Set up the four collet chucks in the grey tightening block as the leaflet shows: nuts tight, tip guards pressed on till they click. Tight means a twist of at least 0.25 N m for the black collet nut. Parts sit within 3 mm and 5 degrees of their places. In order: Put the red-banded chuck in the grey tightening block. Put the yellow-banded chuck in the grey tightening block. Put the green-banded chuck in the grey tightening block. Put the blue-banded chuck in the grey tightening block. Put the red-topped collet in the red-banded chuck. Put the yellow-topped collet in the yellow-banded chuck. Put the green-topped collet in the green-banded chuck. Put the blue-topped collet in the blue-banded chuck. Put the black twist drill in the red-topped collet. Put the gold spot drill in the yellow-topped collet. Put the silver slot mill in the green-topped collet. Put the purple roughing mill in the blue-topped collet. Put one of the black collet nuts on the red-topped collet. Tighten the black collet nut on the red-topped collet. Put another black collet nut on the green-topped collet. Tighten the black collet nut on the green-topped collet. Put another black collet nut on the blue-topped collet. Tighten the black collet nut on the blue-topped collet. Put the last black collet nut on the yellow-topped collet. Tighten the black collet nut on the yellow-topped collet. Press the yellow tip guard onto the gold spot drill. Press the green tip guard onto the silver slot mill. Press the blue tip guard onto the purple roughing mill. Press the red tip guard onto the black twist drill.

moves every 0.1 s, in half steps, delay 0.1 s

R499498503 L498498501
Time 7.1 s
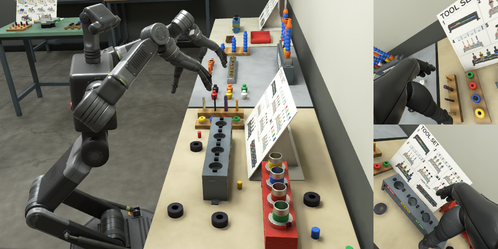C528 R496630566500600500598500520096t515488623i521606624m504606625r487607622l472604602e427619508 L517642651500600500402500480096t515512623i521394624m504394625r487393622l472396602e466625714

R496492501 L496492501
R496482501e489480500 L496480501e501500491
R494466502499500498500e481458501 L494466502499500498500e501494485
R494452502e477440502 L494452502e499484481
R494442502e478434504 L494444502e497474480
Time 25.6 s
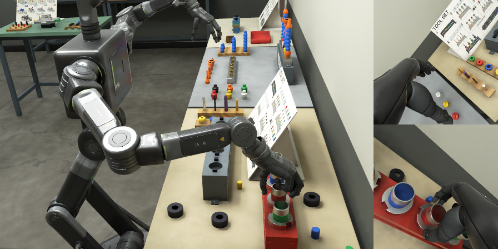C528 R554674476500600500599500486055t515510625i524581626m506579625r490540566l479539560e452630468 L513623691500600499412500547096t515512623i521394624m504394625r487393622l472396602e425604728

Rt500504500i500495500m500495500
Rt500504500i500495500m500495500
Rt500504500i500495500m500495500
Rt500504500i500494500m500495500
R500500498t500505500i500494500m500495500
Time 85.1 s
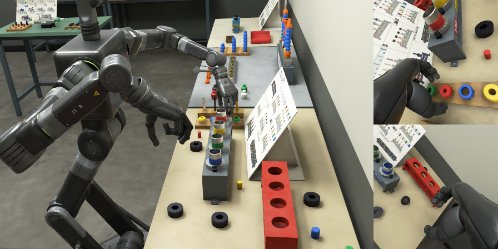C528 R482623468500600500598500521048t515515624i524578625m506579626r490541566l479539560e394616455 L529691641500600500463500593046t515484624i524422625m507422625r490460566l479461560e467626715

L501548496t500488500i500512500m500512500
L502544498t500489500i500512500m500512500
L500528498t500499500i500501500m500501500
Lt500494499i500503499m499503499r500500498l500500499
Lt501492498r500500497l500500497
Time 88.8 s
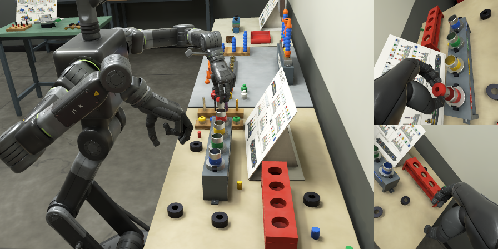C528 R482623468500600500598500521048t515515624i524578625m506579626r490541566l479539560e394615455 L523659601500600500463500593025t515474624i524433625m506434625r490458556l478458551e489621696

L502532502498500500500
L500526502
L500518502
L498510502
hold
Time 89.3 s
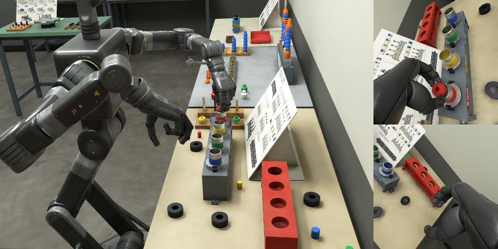C528 R482623468500600500598500521048t515515624i524578625m506579626r490541566l479539560e394615455 L523666601499600500463500593025t515474624i524433625m506434625r490458556l478458551e488624696

hold
Lt501491498i499504499m500503499
Lt500501500i500501500m500501500
Li500499500m500499500
Lt500501500i500498500m500498500
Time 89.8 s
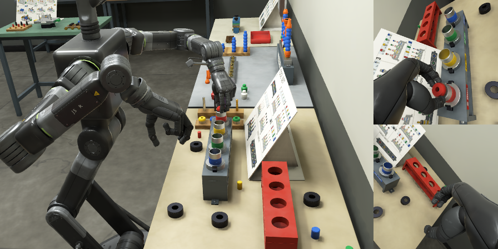C528 R482623468500600500598500521048t515515624i524578625m506579626r490541566l479539560e394615455 L523666601500600499463500593027t515476625i524433626m506434624r490458556l478458551e488624697

Lt500501500i500497500m500497500
Lt500502500i500497500m500496501
Lt500508500i500492500m500490501r500500503l500502503
L500498502t500510500i500490500m500489501r500501504l500501503
Lr500502507l501502506
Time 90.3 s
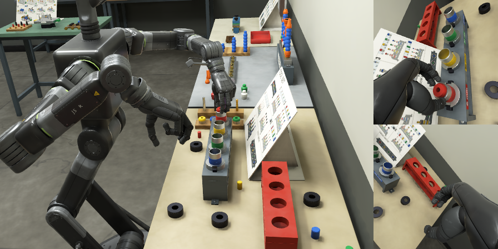C528 R482623468500600500598500521048t515515624i524578625m506579626r490541566l479539560e394615455 L523667601499600500463500593040t515481625i524426626m506426625r490458558l478459552e488624697

Lm500496500l500501503
Lt500501500r500500503l500500503
Lr500500502l500500502
Lr500500502
L500496502r500500502
L500494502l501500501
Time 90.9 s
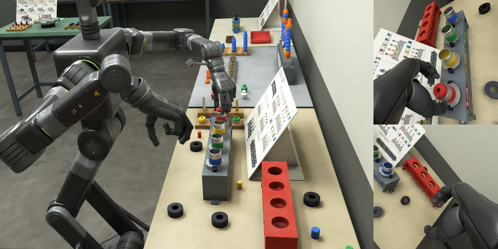C528 R482623468500600500598500521048t515515624i524578625m506579626r490541566l479539560e394615455 L523666601499600500463500593052t515487625i524420625m506420625r490459565l478460558e488624697

L500492502r500500501
L499482504
L499464504l500501501
L496450513
L489450526500502500500e489468522
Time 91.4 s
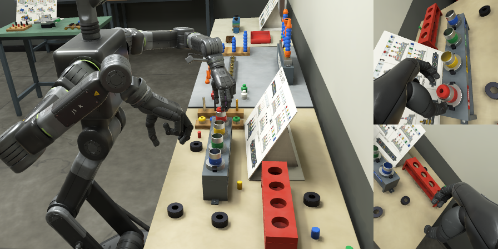C528 R482624468500600500598500521048t515515624i524578625m506579626r490541566l479539560e394615455 L523659602499600500463500593052t515487625i524420625m506420625r490460566l479461560e488622697

L480470547500506500500e471478538
L472502566500508500500e452492551
L466530581500510500500
L461544590500510500500
L460548592500510500500
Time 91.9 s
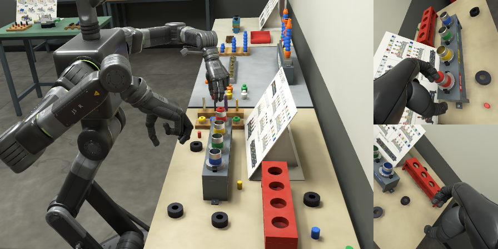C528 R482623468500600500598500521048t515515624i524578625m506579626r490541566l479539560e394615455 L516661617500600500469500595052t515487625i524420625m506420625r490460566l479461560e475619710

L460550592500510500500
L461552590500512502500
L461556588500512502500
L468564577500508500500
L476576560500506500500
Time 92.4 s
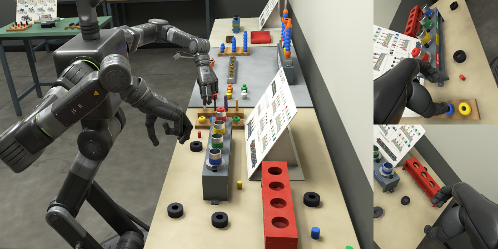C528 R482623468500600500598500521048t515515624i524578625m506579626r490541566l479539560e394616455 L506675639500600499478501597052t515487625i524420625m506420625r490460566l479461560e455617722

L487578538
L494568519
L501544506502502500500
L500522502
hold
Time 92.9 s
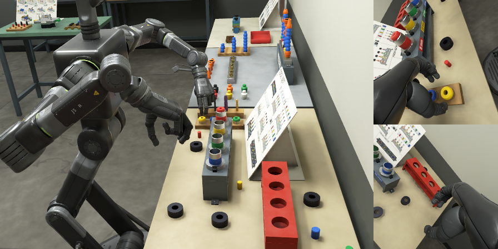C528 R482623468500600500598500521048t515515624i524578625m506579626r490541566l479539560e394616455 L505689644500600500480500598052t515487625i524420625m506420625r490460566l479461560e453619723

hold
hold
L502516500t500494500i500506500m500506500
L504534499t500488500i500511500m500511500
L502546500t500488500i500512500m500512500
L502542500t500489500i500511500m500511500
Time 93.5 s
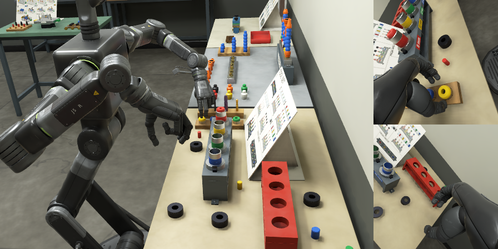C528 R482623468500600500598500521048t515515624i524578625m506579626r490541566l479539560e394616455 L505693644500600500480500598036t515479625i524428626m506428625r490460566l479461560e454621722

L500528500t500496500i500506500m500505500
Li500501500m500501500
Lt501493498i499504499m500502499r500500499l500500499
Lt502487497i499507498m500505498r500500497l501500498
Lt502483495i498509497m499508497l501500497
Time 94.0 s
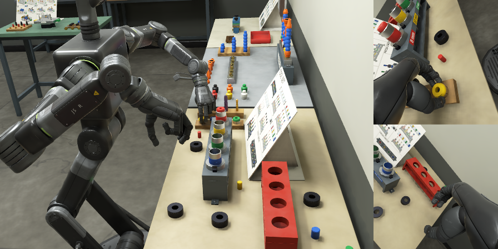C528 R482623468500600500598500521048t515515624i524578625m506579626r490541566l479539560e394615455 L505698644500600500480500598026t514475625i524433626m506434626r490460565l478461559e455622721

Lr500500497
Lt502483495i499510497m500508497r500500497l501500497
Lr500500497
Li499510498r500500497l500499498
Lr500500497l500500498
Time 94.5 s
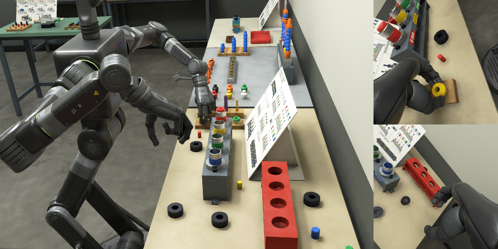C528 R482623468500600500598500521048t515515624i524578625m506579626r490541566l479539560e394615455 L505698644500600500480500598024t515474624i525434625m506434625r490460561l479461555e455622721

Lt502488497i498507498m500505498l500500498
L502486502r500499498l500499498
L502464502r500499498
L504434497t501487497i499508498m500506498l500499499
L503410490r499499499l500499499
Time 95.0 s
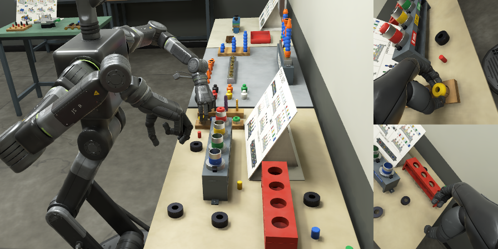C528 R482623468500600500598500521048t515515624i524578625m506579626r490541566l479539560e394616455 L505694644500600500480500598025t515474624i524434626m507434625r490459557l479460552e454620722

L507396477t501485496i499509498
L511394458t501483496m499507498r500499499l500499499e522486495
L514404442i498510498r500498499e544492484
L518414425i498510497
L521422415m500508497
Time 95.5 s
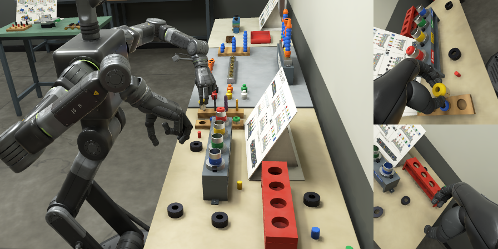C528 R482623468500600500598500521048t515515624i524578625m506579626r490541566l479539560e394615455 L507670634500600500480500598024t515474624i524434626m506434625r490457556l478458551e461617720

L522428406
L524436404
L523444402
L525452398e590490421
L524462394
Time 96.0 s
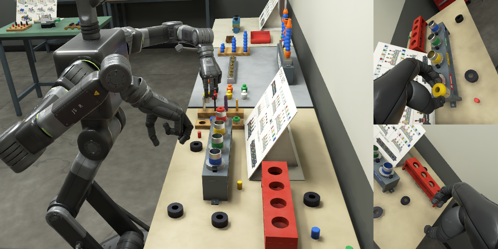C528 R482623468500600500598500521048t515515624i524578625m506579626r490541566l479539560e394616455 L512654611500600500480499598024t515474625i524434626m506435625r490457556l478458551e483618704

L526472390
L524482388
L523492396
L520504409
L515518433
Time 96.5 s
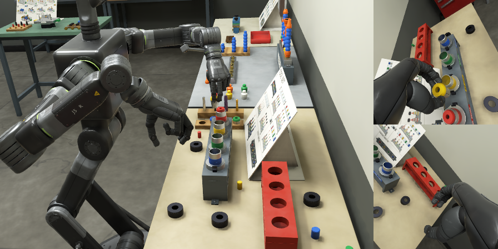C528 R482624468500600500598500521048t515515624i524578625m506579626r490541566l479539560e394616455 L518650583499600501480499598024t515474625i524434626m506435625r490457556l478458551e500617680

L509534462
L504534487e503514490
L500520500e500508498
Le500500500
L498498502
